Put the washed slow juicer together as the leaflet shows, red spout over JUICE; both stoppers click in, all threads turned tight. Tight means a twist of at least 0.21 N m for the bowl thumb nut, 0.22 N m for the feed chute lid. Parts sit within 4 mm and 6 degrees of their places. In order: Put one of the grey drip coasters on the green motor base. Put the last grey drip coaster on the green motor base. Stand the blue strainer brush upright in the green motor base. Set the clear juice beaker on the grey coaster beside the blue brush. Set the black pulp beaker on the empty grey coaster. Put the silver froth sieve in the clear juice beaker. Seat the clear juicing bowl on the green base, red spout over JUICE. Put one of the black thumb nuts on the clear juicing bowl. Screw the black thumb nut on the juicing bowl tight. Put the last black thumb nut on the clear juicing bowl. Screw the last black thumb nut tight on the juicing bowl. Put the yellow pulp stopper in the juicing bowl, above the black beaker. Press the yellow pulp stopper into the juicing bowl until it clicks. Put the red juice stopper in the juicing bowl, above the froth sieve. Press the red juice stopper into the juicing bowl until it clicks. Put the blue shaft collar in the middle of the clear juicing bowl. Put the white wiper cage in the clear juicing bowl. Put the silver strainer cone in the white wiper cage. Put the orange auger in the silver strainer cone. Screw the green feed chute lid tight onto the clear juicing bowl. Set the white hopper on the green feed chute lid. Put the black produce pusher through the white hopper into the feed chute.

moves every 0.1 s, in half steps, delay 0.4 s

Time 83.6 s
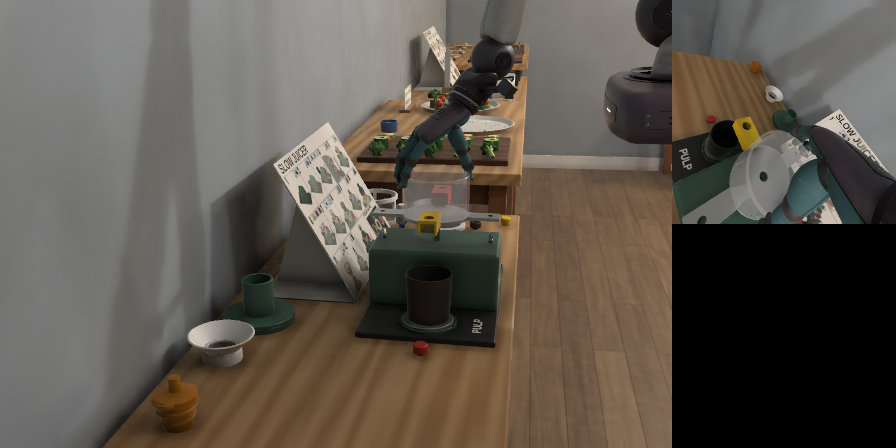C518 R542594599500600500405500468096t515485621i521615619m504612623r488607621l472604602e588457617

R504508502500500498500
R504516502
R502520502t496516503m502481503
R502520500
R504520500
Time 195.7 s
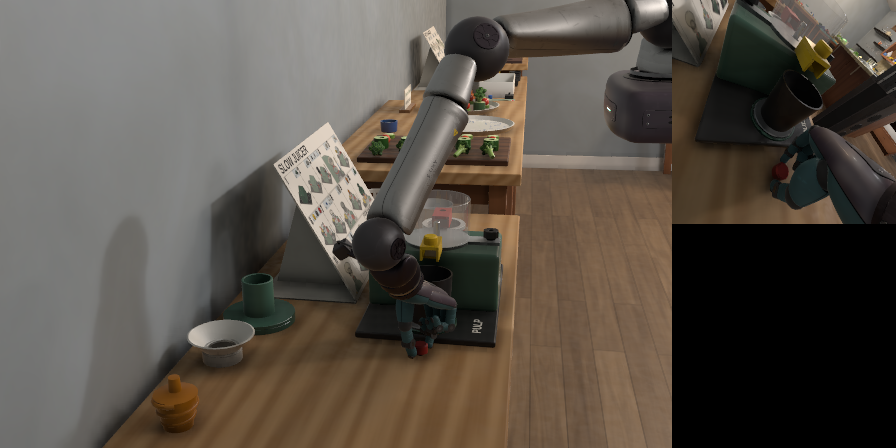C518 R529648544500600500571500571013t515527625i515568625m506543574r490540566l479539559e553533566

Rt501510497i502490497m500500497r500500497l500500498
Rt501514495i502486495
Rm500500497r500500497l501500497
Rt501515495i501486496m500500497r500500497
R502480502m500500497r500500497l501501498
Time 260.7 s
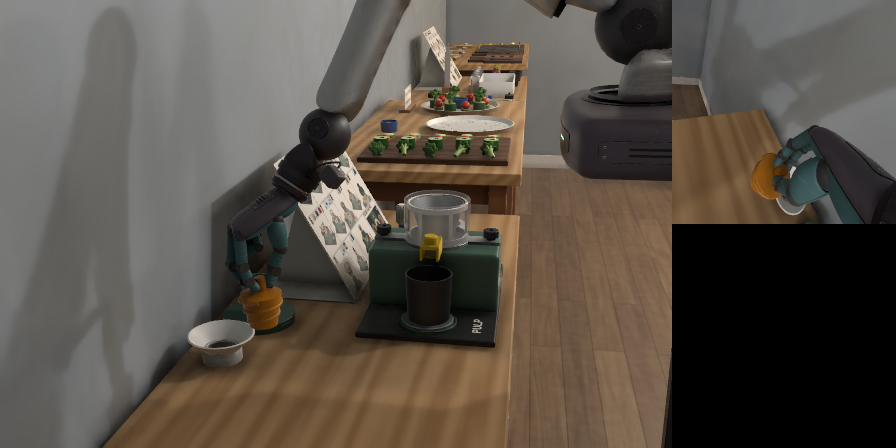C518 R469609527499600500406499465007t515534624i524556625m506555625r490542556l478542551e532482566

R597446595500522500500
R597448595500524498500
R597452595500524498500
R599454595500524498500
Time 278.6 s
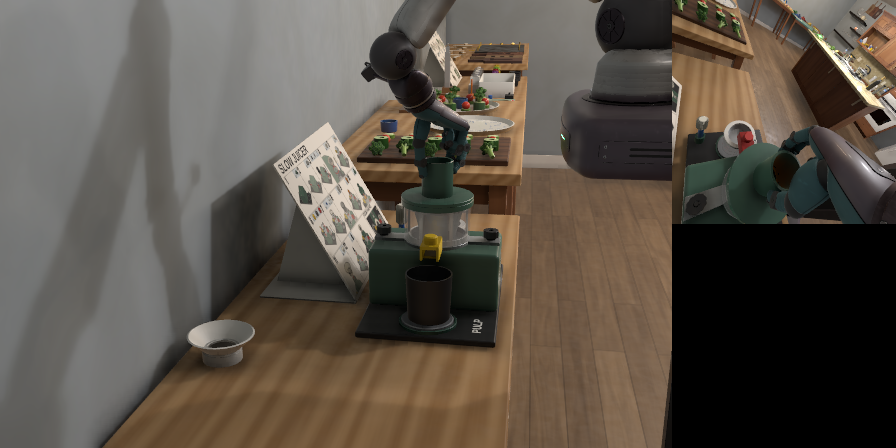C518 R542588599499600501588501547048t515514624i524577625m506578625r490543556l478542551e573468599

hold
hold
R502502498500522502500
R502502498500544502500t507530493i497486497
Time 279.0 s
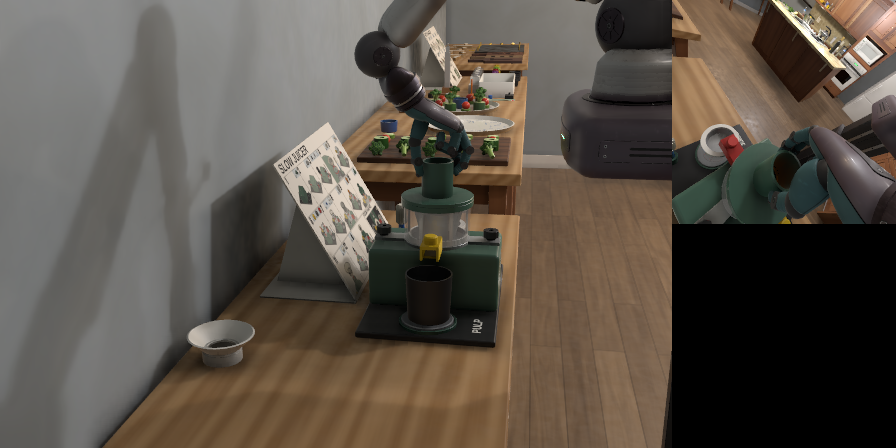C518 R542588599499600501598501518048t513514624i525577625m506578625r490543556l478542551e573471601

R502502500500564500500
R502502500500572500500
R502500498500574500500
R502500498500572502500t510531493
R500500498500552502500
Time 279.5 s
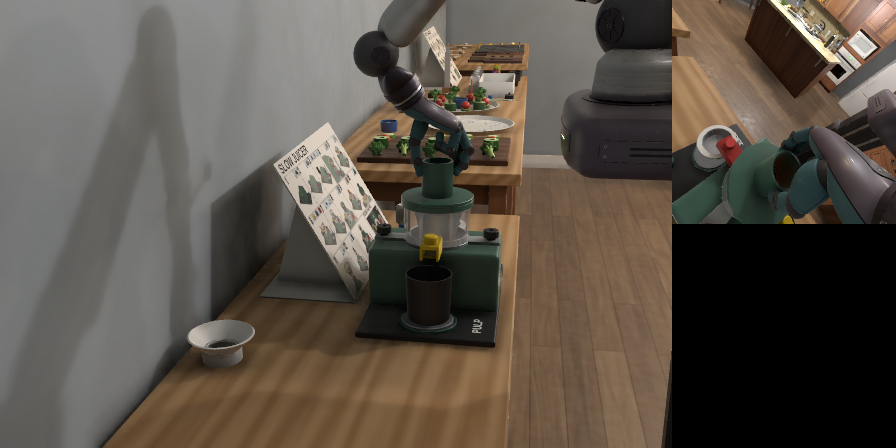C518 R542588599499600501600501509048t513514624i525576625m506578625r490543556l478542551e573471602

Rt515530493
R500500496t518530493
Rt521530493i496486498
hold
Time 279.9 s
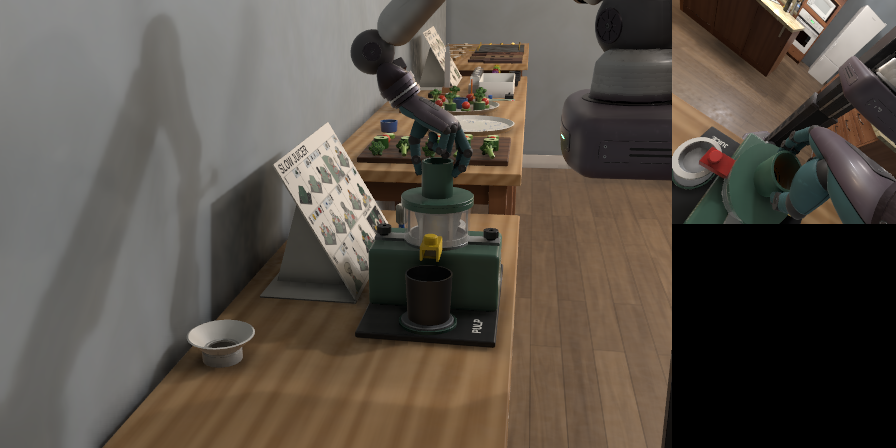C518 R543588600500600502596501471047t508515624i525576625m506578625r490543556l478542551e575473605

Rt522531493m499484496
R500500496500506502500t512516499i497493499m499492499
Rt499500500i500500499m500499500
Rt499498500i500502500m500502500
Rt499496500i500504500m500504500
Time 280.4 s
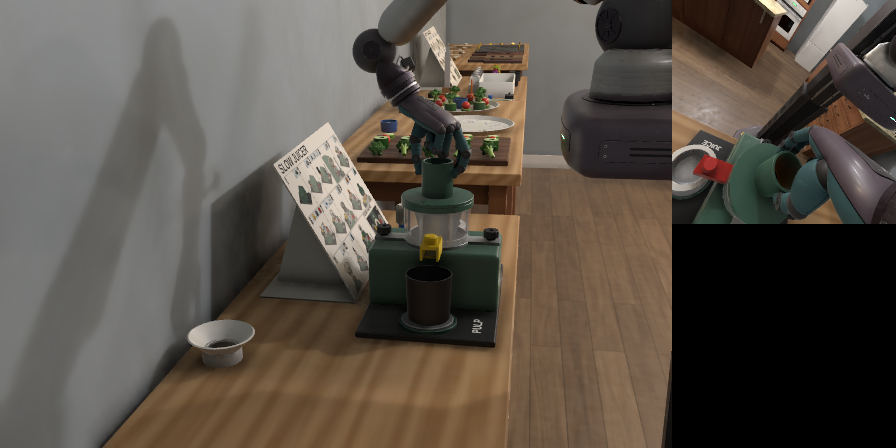C518 R543588600500600502592501460047t506515623i526575626m507578625r490543556l478542551e576474605

Rt503490500i499510500m500511500r500499502l500499501
Rt506491500i498511500m500510500r500500504l501497503
Rt507495501i498508500m500504500r500499504l501498505
Rt506500501i498502500r500497504
R502490498r500498504l500500502
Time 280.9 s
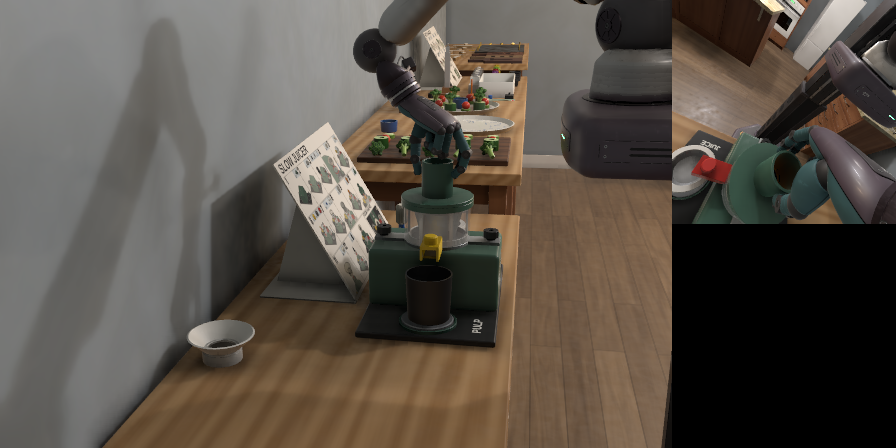C518 R542589599500600501591501458052t505513623i527578625m507581625r490543556l478542551e577474605

R502470498t502501500r500499504l500500502
R502454498t502501500r500500504
R502446498r500500502l500500502
R502454500r500500502
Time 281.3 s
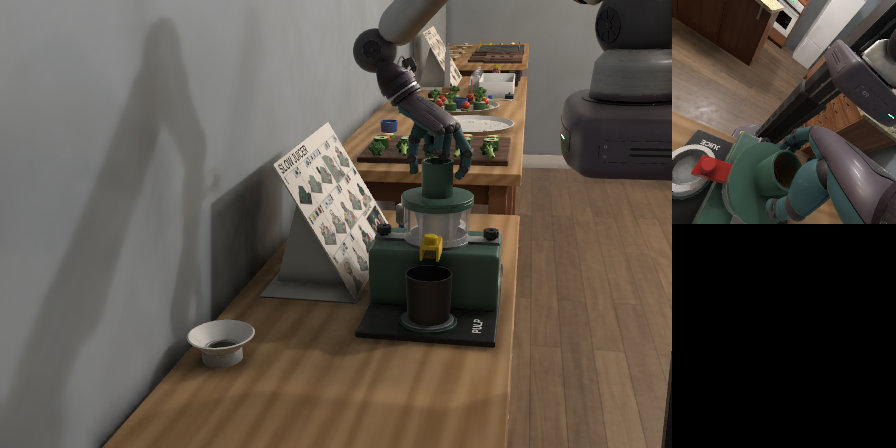C518 R542589599499600502591501458069t512505624i524588625m507588625r490542561l479539555e577474606

R502470498l500500502
hold
Rl501500501
R502498500
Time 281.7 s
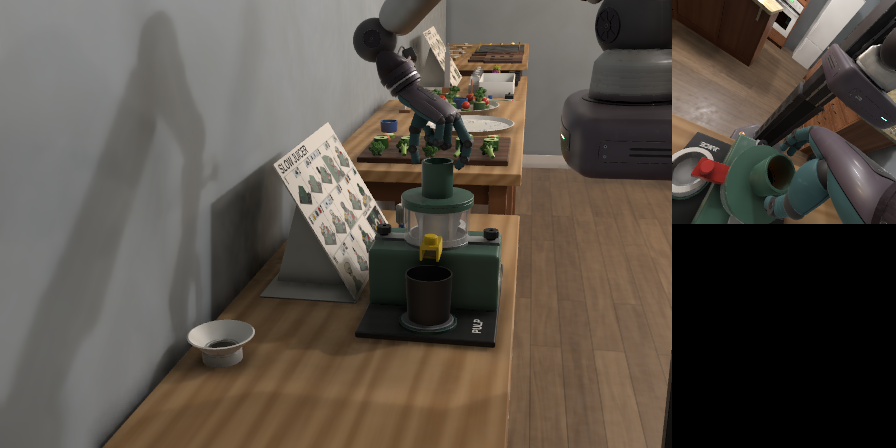C518 R542583599499600502591502458067t515506624i524588625m507588625r490540565l478539557e579470604

hold
hold
hold
R486484486500498504500t500512500i500488500m500488500
R465472471502494512500
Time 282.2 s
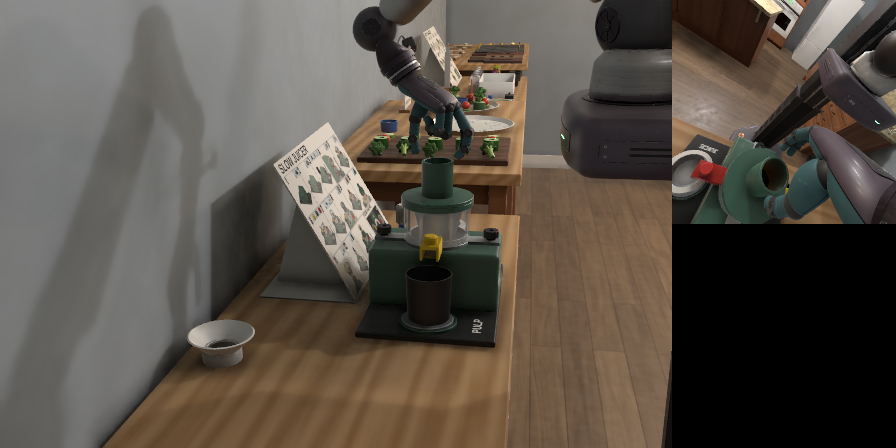C518 R542579599499600502591501458066t515506624i524588625m507588625r490540566l479539559e580468602

R436478448505492520500t500511500i500488500m500488500
R414498431507488528500t500510500i500488500m500488500e473494483
R401516419509486532500t500509500i500488500m500488500e460506487
R395526415509486534500t500510500i500494500m500495500e452512486
R395532415509486536500t500504500i500496500m500496500
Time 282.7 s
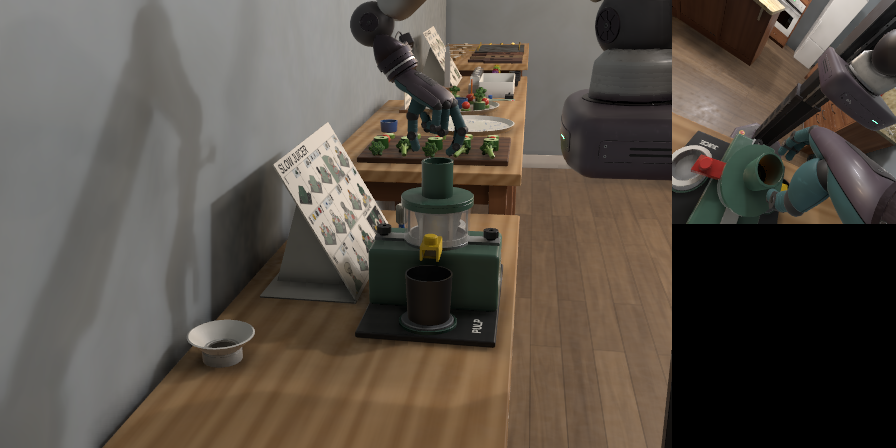C518 R539577597496600502591505459046t515516625i524577625m507577625r490540566l479539559e580467601

R395540415507486536500t500504500
R397548419507486534500t500508498i499494499m499494499r500500499
R401558421507486532500t500501500i500499500m500499500r500500499
R406570425507488532500t499500500r500499500
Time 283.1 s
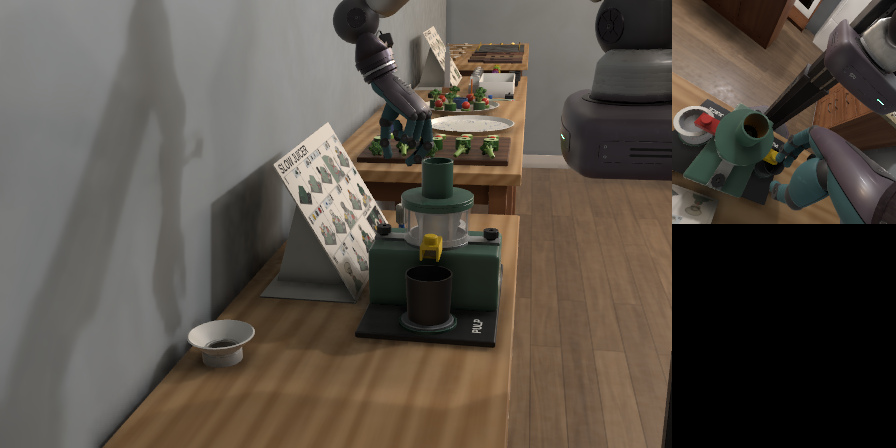C518 R523579585479598506592522467025t515526625i524566626m507567625r490540566l479539559e575467599

R410580429507488530500r500500501
R416588433507488530500t500499500m500501500
R420596434507488528500
R422600438507490528500
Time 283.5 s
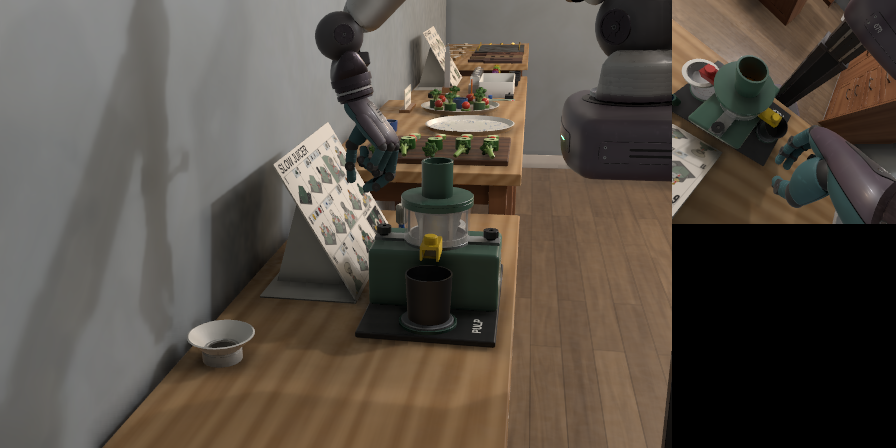C518 R505587572461592508588539475017t515531624i524563625m506563625r490540566l479539559e564471595

R424604440507490526500r500500499
R426604442507490526500
R426606442505490526500
R426606442505490526500
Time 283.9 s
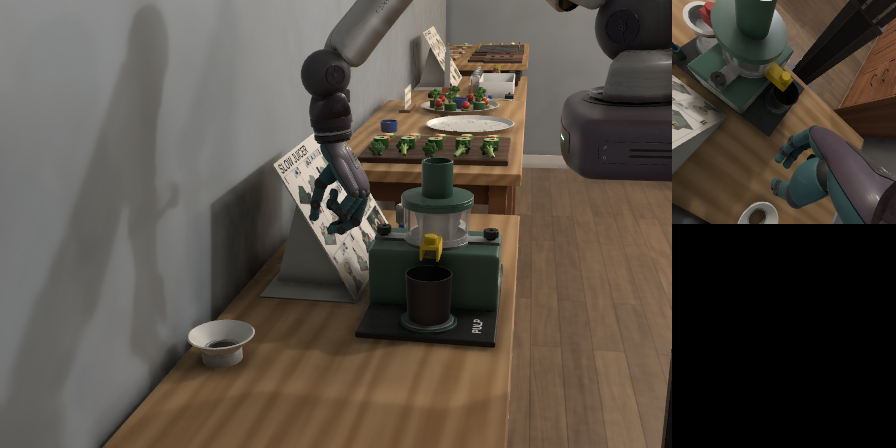C518 R490601562447584508582554482020t515529624i524564626m507565625r490540567l479539559e550479590

R428606444505490524500
R443602456505490520500
R459594469504494514500
R480566485
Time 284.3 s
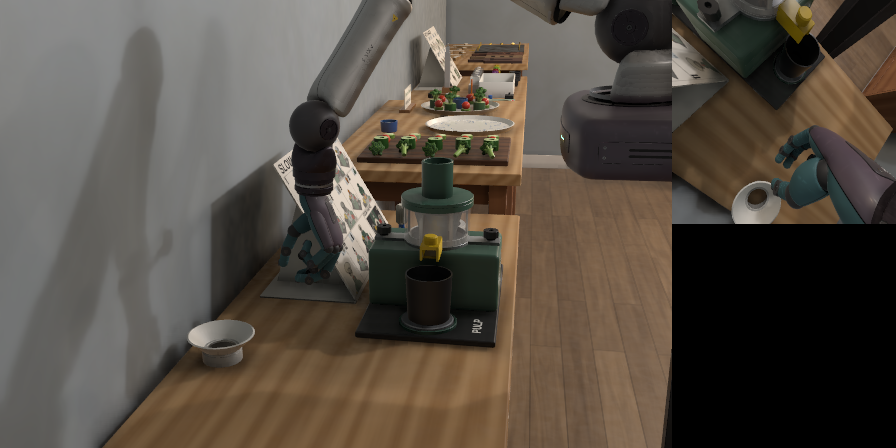C518 R475620551434575508574567489020t515529624i524564626m507565625r490540566l479539559e533494578

R492536494502498504500
hold
hold
hold
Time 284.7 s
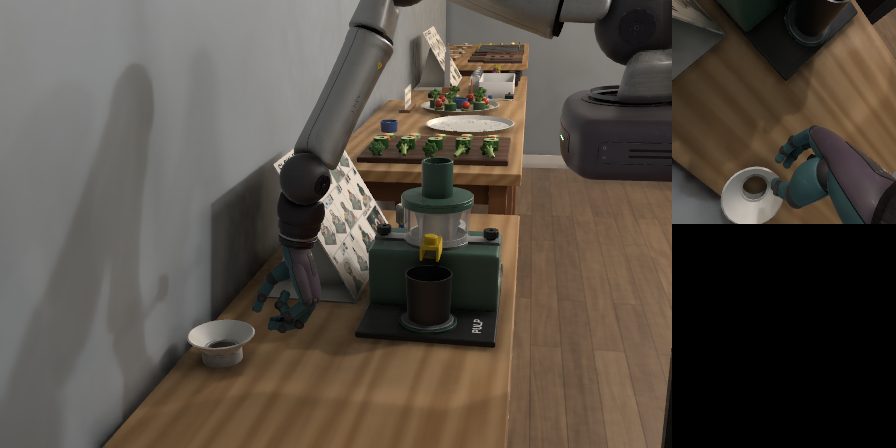C518 R467634545428569507568573493020t515529624i524564626m507565625r490540566l479539559e526504570

hold
hold
R504498502
hold
R504498504
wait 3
R502498500
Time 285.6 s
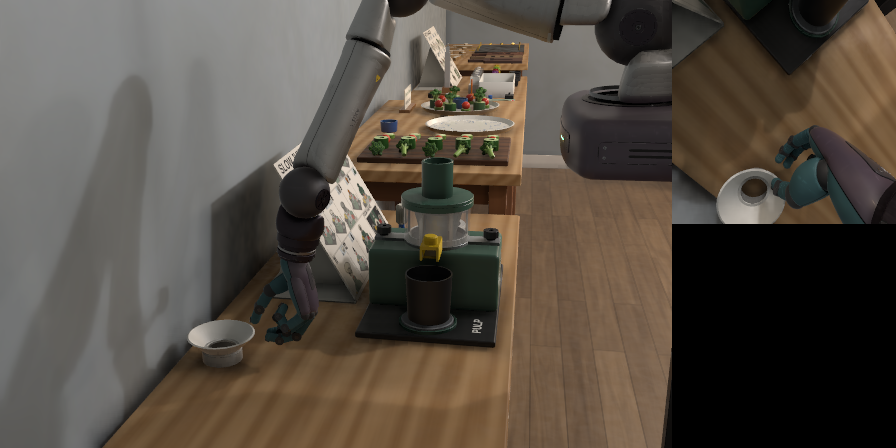C518 R467637544427568506568573494020t515529624i524564626m507565625r490540566l479539559e524508568

R500500500
R490508500
R478518501
R470524503
R470526503
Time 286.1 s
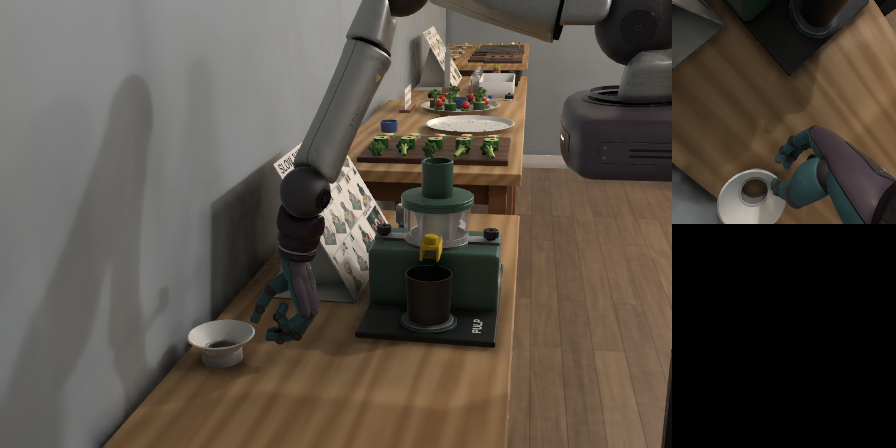C518 R467637544427568506568573494020t515529624i524564626m507565625r490540566l479539559e524508568

R476522505
R484516502
hold
hold
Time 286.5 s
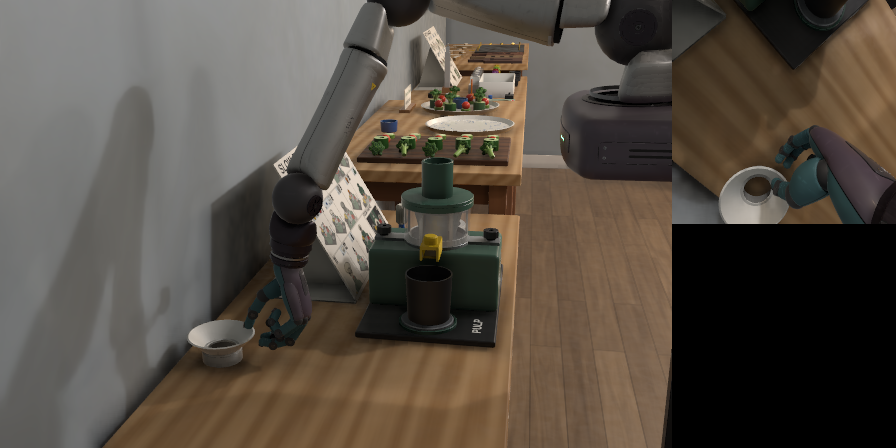C518 R463640545427568506568573494020t515529624i524564626m507565625r490540566l479539559e523511568

R500500502
hold
hold
hold
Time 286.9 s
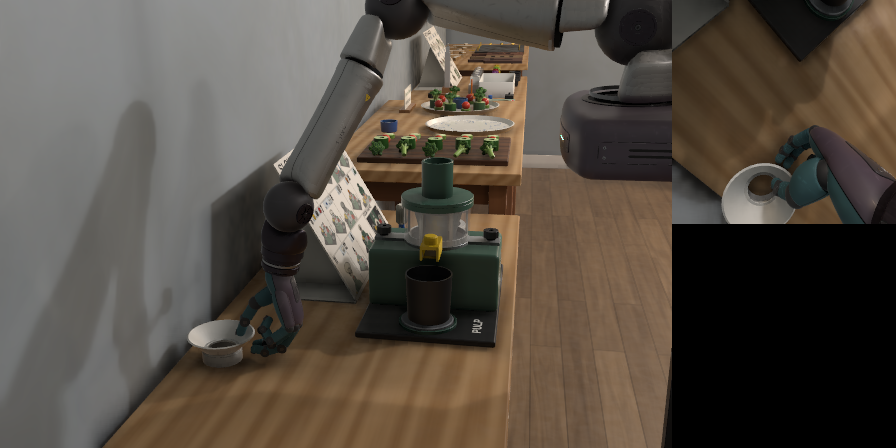C518 R460642545427568506568573494020t515529624i524564626m507565625r490540566l479539559e523516568

R502498500t500505500i500494500m500495500
hold
Ri500494500m500495500
Rt500504500i500494500m500495500
Rt500504500i500494500m500495500
Rt500504500i500493500m500494500
Rt500504500m500494500
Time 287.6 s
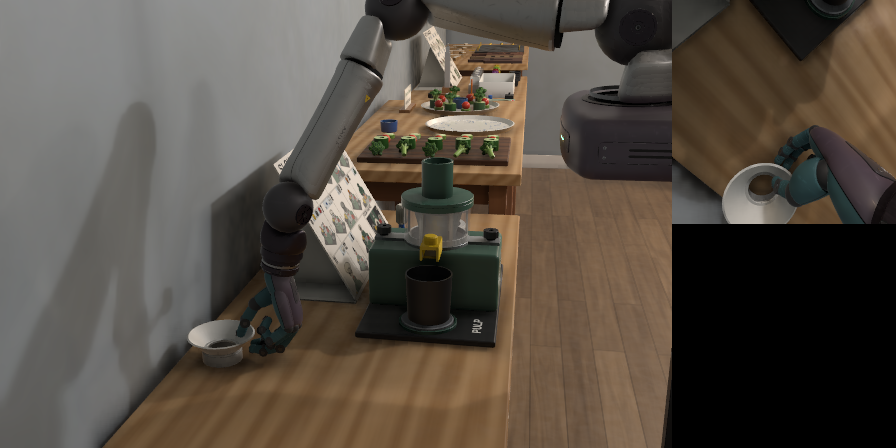C518 R460643545427568506568573494013t515533624i524560626m507561625r490540566l479539559e523517568

Rt500504500m500495500
Rt500502499i499496498m500499499
Rt501509496i498493497m499497497r500500498l500500499
R504480502t502515494i497491497m499494496r500500497l500500497
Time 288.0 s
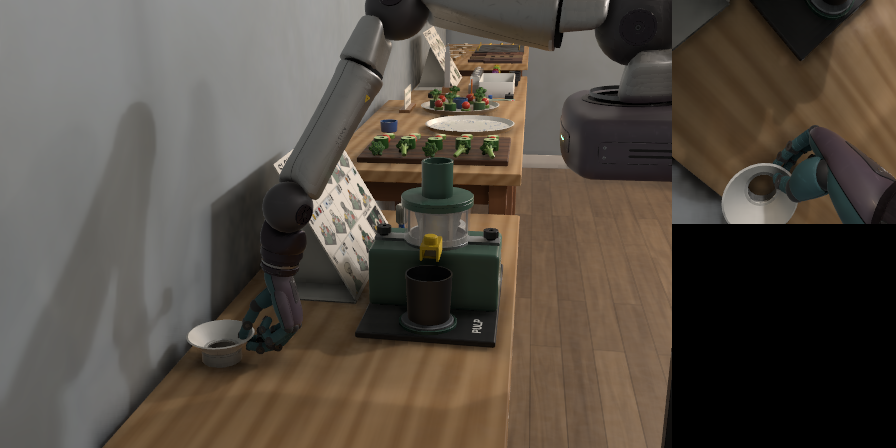C518 R460643545427568506568573494002t515537624i524554626m507555626r490540566l479539559e523517568

R508450504498502502500t502517493i497491497m499493496l501500497
R526420515t502516494r500500497e519420517
R551404528500504502500r500500497l501501498
R575402542500504500500l500500498
